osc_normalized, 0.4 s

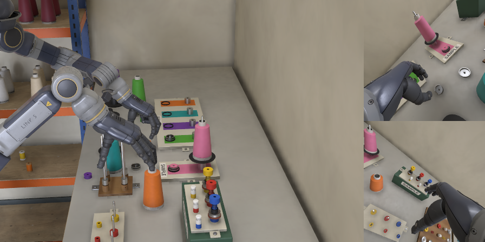R 478 -406 1087, 0 0 -100, 100 -1 0, 96, tips 15 -12 123, 21 106 124, 4 106 125, -13 107 122, -28 104 102. L 518 112 909, 5 -1 -100, -97 22 -5, 39, tips 15 -20 124, 24 -74 125, 6 -74 125, -10 -41 64, -21 -39 59. Base. Camera 530 -1515 1693, 6 91 -41, 100 -8 -1

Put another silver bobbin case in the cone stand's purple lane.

[0.000, 0.000, 0.000, 0.000, 0.000, 0.000, -1.00, 0.000, 0.000, 0.000, 0.000, 0.000, 0.000, 0.000, 0.000, 0.000, 0.000, 0.000, 0.000, 0.000, 0.000, 0.000, -0.068, -0.049, -0.011, -0.003, 0.001, 0.052, 0.19, 0.000, 0.000, 0.000, 0.000, 0.000, 0.000, 0.000, 0.000, 0.000, 0.000, -0.001, 0.006, 0.000, 0.000, 0.000, 0.000, 0.000, 0.000]
